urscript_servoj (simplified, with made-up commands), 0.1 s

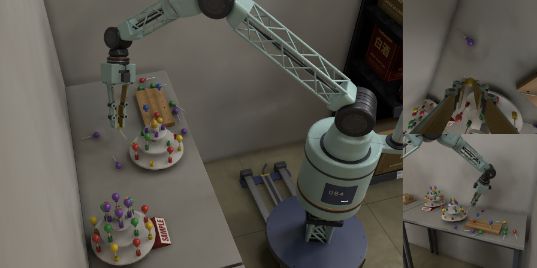R joints 102 52 75 34 66 9, 8 -917 115, 52 1 -85, -67 63 -40, 23. Torso joints 50. Base. Camera 1372 -430 1397, -72 -7 -69, -11 99 0
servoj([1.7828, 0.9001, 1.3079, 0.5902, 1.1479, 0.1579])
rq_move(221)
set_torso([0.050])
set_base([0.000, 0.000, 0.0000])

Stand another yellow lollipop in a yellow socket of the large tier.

servoj([1.7649, 0.8291, 1.4194, 0.5905, 1.0232, 0.0139])
rq_move(255)
